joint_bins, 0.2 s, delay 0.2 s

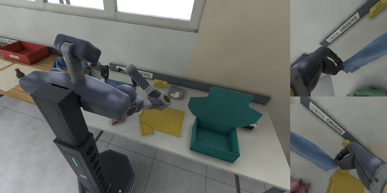R joints 32 68 -64 114 41 -106 58, 473 -106 198, 0 0 -100, 100 0 0, 0, tips 17 41 125, 20 53 126, 8 50 126, -12 47 121, -28 49 109. L joints 38 60 -56 116 38 -108 45, 473 158 196, -1 0 -100, -100 0 1, 0, tips 17 -36 125, 22 -51 126, 8 -50 126, -13 -47 122, -28 -49 109. Torso joints 545. Base. Camera -417 -473 923, 72 22 -66, 33 -94 4

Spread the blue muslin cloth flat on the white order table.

128 127 127 128 127 129 128 0 128 128 128 128 128 128 128 128 128 128 128 128 128 128 128 128 127 127 128 127 129 128 0 128 128 128 128 128 128 128 128 128 128 128 128 128 128 128 128 128 128 128
